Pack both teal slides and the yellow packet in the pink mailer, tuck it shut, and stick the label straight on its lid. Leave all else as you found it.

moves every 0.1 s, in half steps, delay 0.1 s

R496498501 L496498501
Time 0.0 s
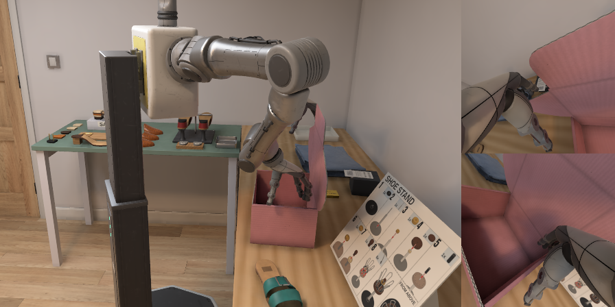C519 R546634529500600500593500538104t509490633i525612635m507613635r489613631e533524456 L574601608500600500408500462104t509510633i525388635m506387635r489387631e524534680

L495480506
L495450512
L482432529500496500500
L463430549500490500500
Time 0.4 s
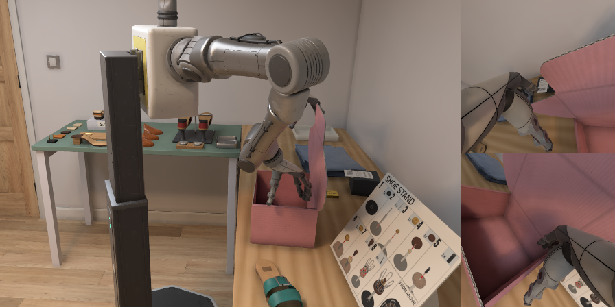C519 R546634528500600500593500538104t509490633i525612635m507613635r489613631e533524456 L573592610500600500408500461104t509510633i525388635m506387635r489387631e522529683

L446444569500482500500
L434464579500478500500
L435480575500478500500e468494552
L446488561501482502500
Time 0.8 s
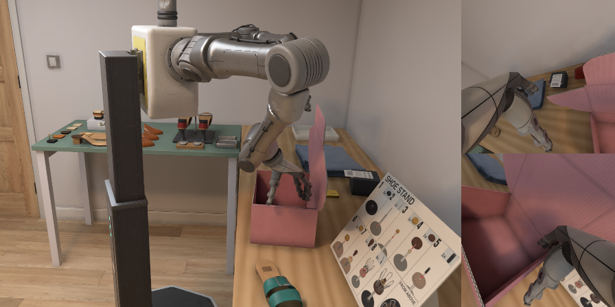C519 R546634529500600500593500538104t509490633i525612635m507613635r489613631e533524455 L561583625501600499415501448104t509510633i525388635m506387635r489387631e515523696

L464494538501488502500
L484496517501494502500
hold
hold
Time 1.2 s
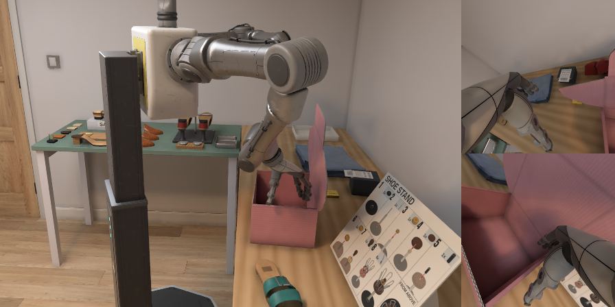C519 R546634528500600500593500538104t509490633i525612635m507613635r489613631e533524455 L557583630500600499418500443104t509510633i525388635m506387635r489387631e513523699

hold
L496498501
hold
L492496502
R498498501
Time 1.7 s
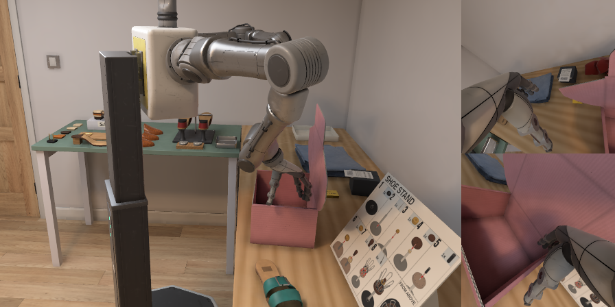C519 R546634529500600500593500538104t509490633i525612635m507613635r489613631e533524455 L557583630500600500418500443104t509510633i525388635m506387635r489387631e513523699

hold
hold
E506499
E528496
E560491
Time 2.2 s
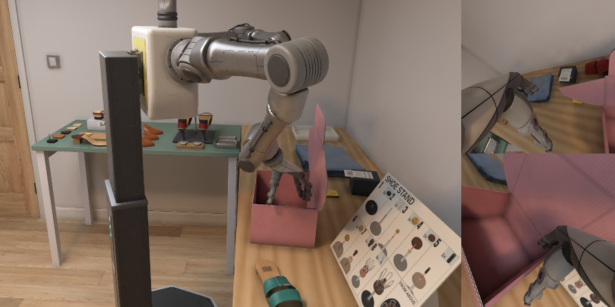C519 R546634528500600500593500538104t509490633i525612635m507613635r489613631e533524455 L556583630500600500418500443104t509510633i525388635m506387635r489387631e513522700

E593486
E617483
E627482
E620483
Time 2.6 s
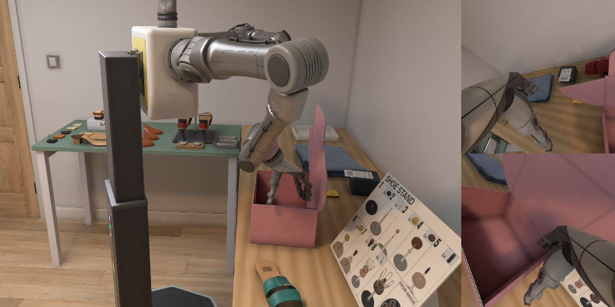C519 R546634528500600500593500538104t509490633i525612635m507613635r489613631e533524455 L556583630500600500418500443104t509510633i525388635m506387635r489387631e513522700

E596486
E561491
hold
hold
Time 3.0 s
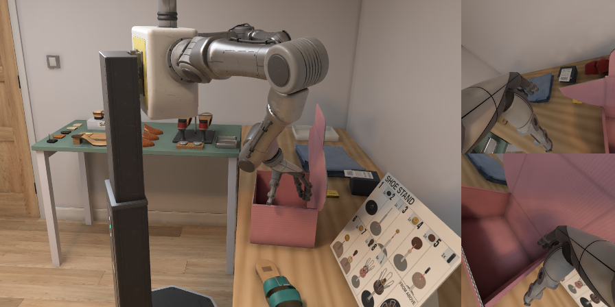C519 R546634529500600500593500538104t509490633i525612635m507613635r489613631e533524455 L556583630500600500418500443104t509510633i525388635m506387635r489387631e513522699

hold
hold
hold
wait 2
B499502495
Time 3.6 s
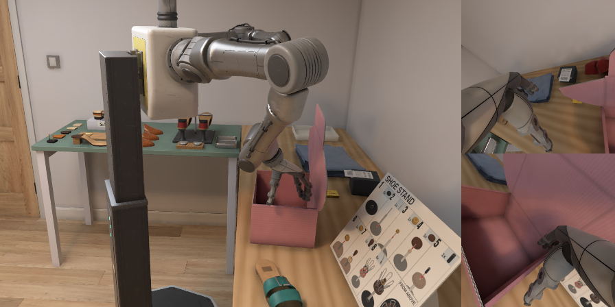C519 R546634528500600500593500538104t509490633i525612635m507613635r489613631e533524455 L556583630500600500418500443104t509510633i525388635m506387635r489387631e513522699

B498507486
B496512475
B495517465
B493522455
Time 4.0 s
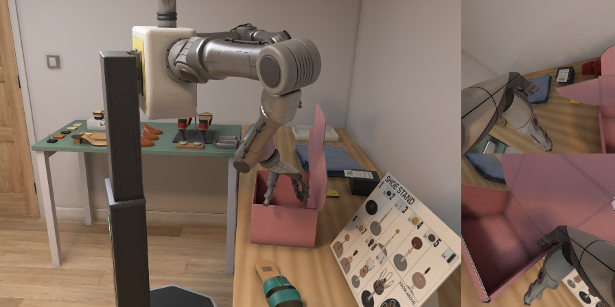C519 R541634525500600500594500533104t509490633i525612635m507613635r489613631e521524453 L557583627500600500415500448104t509510633i525388635m506387635r489387631e517522698

B492527446
B491531439
B490534432
B490536427
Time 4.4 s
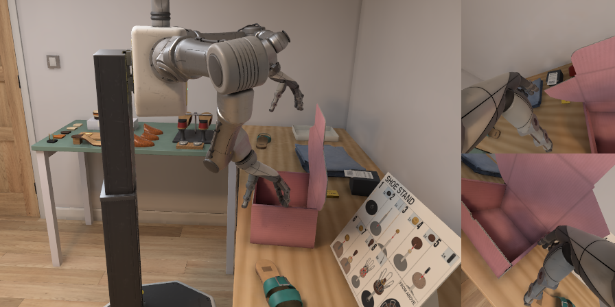C519 R523634519500600500599500517104t509490633i525612635m507613635r489613631e489524450 L555583616500600500407500463104t509510633i525388635m506387635r489387631e529522692

B490538422
B490539420
B489540420
B489540420
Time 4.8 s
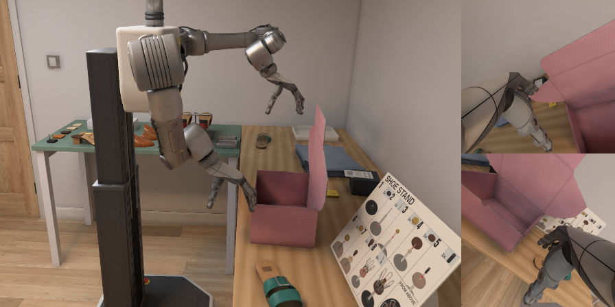C519 R496634514500600500600500493104t509490633i525612635m507613635r489613631e447524456 L550583601500600500401500485104t509510633i525388635m506387635r489387631e543522681

B490538423
B490536426
B490533432
B491530438
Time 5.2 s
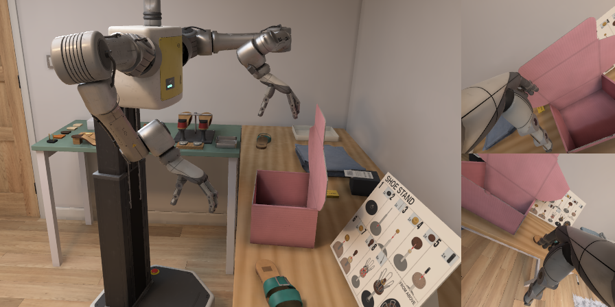C519 R470634516500600500596500471104t509490633i525612635m507613635r489613631e409524470 L542583589500600500400500508104t509510633i525388635m506387635r489387631e553522668

B493527446
B494522455
B494517464
B496512475
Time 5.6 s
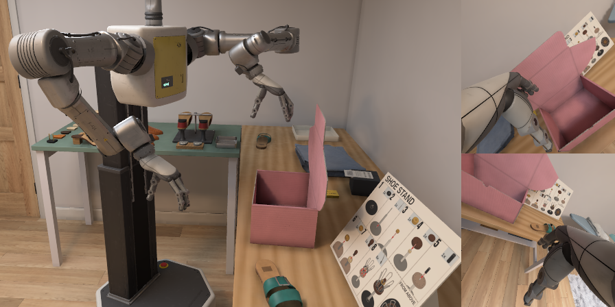C519 R453634521500600500590500456104t509490633i525612635m507613635r489613631e388524483 L535583582500600500403500523104t509510633i525388635m506387635r489387631e558522659

B498507485
hold
hold
hold
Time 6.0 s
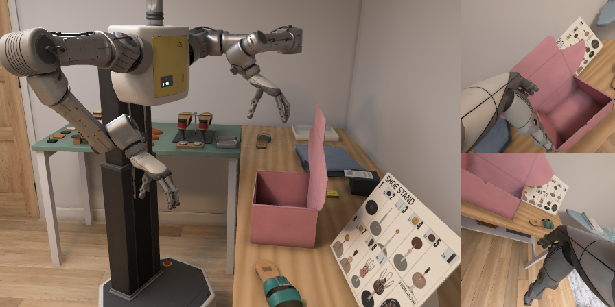C519 R448634522500600500588500453104t509490633i525612635m507613635r489613631e384524486 L533583580500600500404500527104t509510633i525388635m506387635r489387631e558522657

hold
hold
hold
hold
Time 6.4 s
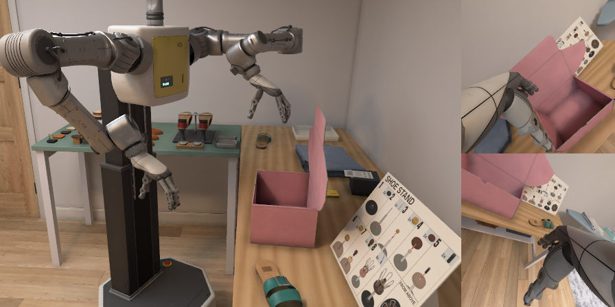C519 R449634522500600500588500453104t509490633i525612635m507613635r489613631e384524486 L533583580500600500404500527104t509510633i525388635m506387635r489387631e559522657

hold
hold
L497500503
L491504503498498505500
